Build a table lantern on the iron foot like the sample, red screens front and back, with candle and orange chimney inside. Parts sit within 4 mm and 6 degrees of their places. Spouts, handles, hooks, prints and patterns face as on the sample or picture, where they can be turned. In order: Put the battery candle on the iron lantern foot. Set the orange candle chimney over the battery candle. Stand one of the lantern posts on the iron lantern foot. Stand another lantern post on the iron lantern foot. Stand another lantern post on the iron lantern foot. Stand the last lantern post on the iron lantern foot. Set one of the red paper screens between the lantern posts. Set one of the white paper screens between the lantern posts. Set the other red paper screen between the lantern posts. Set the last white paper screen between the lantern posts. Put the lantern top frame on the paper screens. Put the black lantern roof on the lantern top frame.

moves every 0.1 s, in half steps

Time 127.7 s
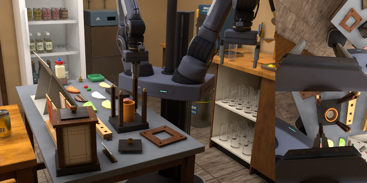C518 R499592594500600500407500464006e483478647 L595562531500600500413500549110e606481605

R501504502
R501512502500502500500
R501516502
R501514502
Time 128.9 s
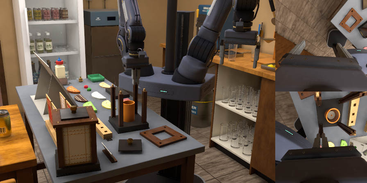C518 R499599594500600499406500465006e485479641 L595562531500600500413500549110e606481605

hold
R499504503
R499496503
R499494503
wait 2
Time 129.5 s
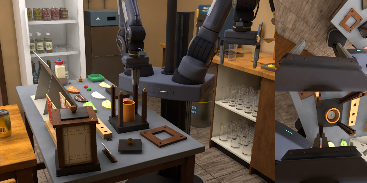C518 R499599594500600499406500465006e485479641 L595562531500600500413500549110e606481605

R499494503500500500520
hold
hold
hold
hold
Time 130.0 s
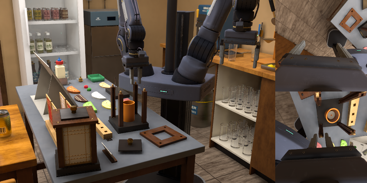C518 R499599594500600499406500465026e484479642 L595562531500600500413500549110e606481605

hold
hold
hold
R496474500
R488452493
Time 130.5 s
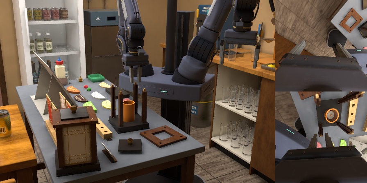C518 R499595594500600499406500465026e484479643 L595562531500600500413500549110e606481605

R462458475500498500500e485498517
R435478451
R419492438502496499500
R416500437
